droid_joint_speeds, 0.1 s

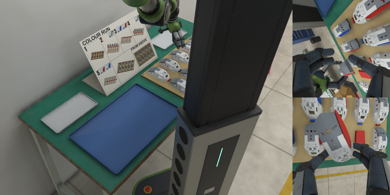R joints 30 -10 97 28 -104 22, 409 -319 108, 41 1 -91, 52 -82 22, 55, tips 0 -36 145, 12 36 147, -12 35 146. L joints -38 41 35 7 -70 -150, 466 -173 161, -63 -5 -78, 77 -18 -61, 31, tips 0 25 130, 12 -23 130, -12 -23 131. Torso joints 821. Base. Camera -625 463 1050, 66 -27 -70, -38 -92 0

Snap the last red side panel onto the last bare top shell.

[0.05, 0.53, -0.68, 0.04, -0.01, 0.71, 0.69, 0.000, 0.000, 0.000, 0.000, 0.000, 0.000, 0.000, 0.000, 0.000, 0.00, 0.00, 0.00, 0.00, 0.00, 0.00, 0.76, 0.000, 0.000, 0.000, 0.000, 0.000, 0.000, 0.000, 0.000, 0.000, 0.000, 0.000, 0.000, 0.00]
